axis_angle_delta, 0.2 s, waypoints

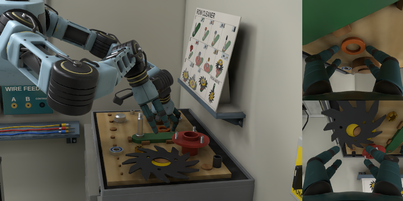R 449 -198 177, 43 0 -91, 0 100 0, 56, tips 18 -36 131, 19 36 131, -19 36 131, -19 -36 131. L 552 134 38, 20 40 -90, -90 44 0, 59, tips 18 37 131, 19 -38 131, -19 -37 131, -19 38 131. Base. Camera 217 -1198 563, 19 93 -30, 98 -19 4

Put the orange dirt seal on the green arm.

right position: 0.1 -0.1 -0.1; gripper: 5.7; thumb: 0.0 0.0 0.0; index: 0.0 0.0 0.0; middle: 0.0 0.0 0.0; ring: 0.0 0.0 0.0
left position: -0.1 0.0 -0.3; rotation: -0.09 -0.53 -0.85 0.1; gripper: 5.9; thumb: 0.0 -0.1 0.0; index: 0.0 0.0 0.0; middle: 0.0 0.1 0.0; ring: 0.0 0.0 0.0
base: 0.1 0.0 0.0
